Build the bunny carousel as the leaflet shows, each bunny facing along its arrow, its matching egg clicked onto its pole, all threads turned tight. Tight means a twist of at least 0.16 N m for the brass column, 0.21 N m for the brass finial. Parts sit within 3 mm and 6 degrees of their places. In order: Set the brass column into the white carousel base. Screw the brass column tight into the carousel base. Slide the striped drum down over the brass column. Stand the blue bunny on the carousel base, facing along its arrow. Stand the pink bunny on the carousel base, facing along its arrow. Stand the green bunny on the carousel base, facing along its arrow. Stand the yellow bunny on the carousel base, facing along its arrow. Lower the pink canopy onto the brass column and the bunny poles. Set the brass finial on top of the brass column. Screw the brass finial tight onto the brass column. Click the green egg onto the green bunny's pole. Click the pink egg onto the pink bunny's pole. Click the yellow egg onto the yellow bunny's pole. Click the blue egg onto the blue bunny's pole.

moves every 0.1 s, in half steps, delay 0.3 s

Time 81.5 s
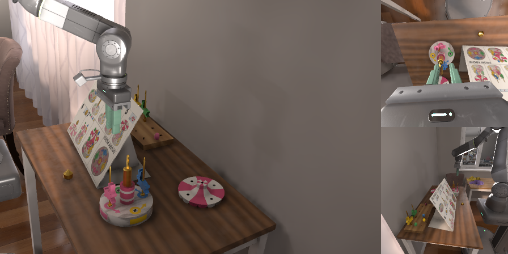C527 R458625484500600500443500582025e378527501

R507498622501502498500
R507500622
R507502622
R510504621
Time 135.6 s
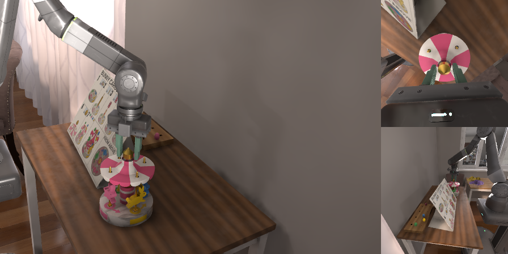C527 R469648482500600500600500490040e397534501

R499498502500388500500
R499498502500388500500
R497498500500388500500
R497498500500390500500
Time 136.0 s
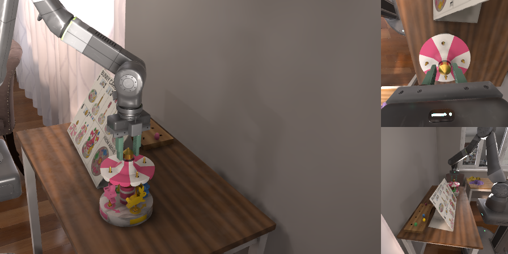C527 R469648483500600500574500567040e396534501

R497498500500390500500
R499498502500388500500
R499500502500388500500
R497500500500388500500
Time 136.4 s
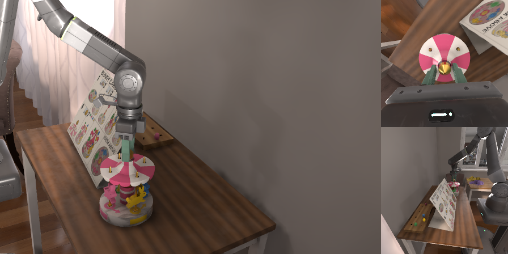C527 R469648483500600500501500600040e396534501

R497498500500388500500
R497498500500390500500
R497498500500390500500
R497498500500388500500
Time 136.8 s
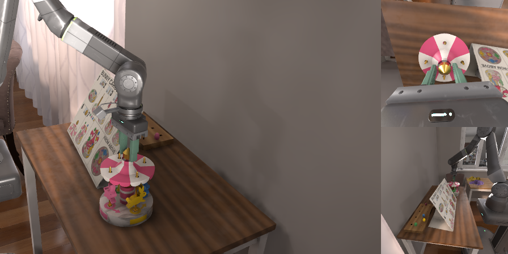C527 R469648483500600500426500567040e396534501

R497498500500388500500
R497498500500388500500
R499500502500388500500
R499500502500388500500
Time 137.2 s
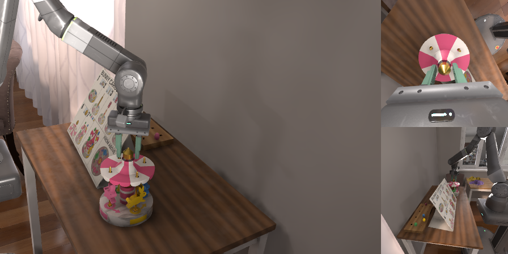C527 R469648482500600500400500491040e397534501

R497498500500392500500
R496498502501410498500
R496498502501432498460
R497498500500462500500
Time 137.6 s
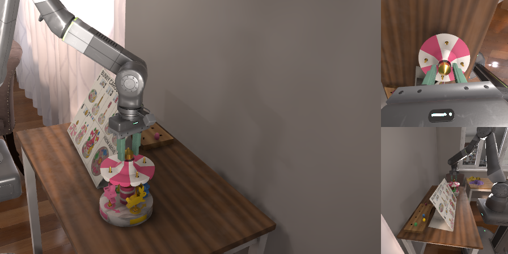C527 R469648483499600500440499420040e397534501

hold
hold
hold
hold
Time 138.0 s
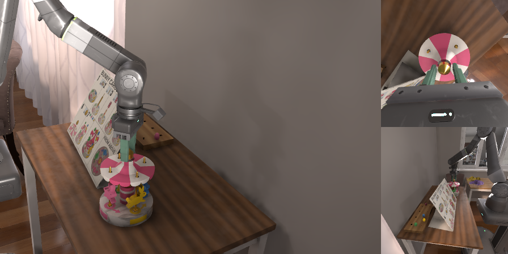C527 R469648483499600500477500403031e397534501

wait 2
R497498500500526500500
R497498500500554500500
R497498500500582500500
R497498500500600500500
R497498500498610499500
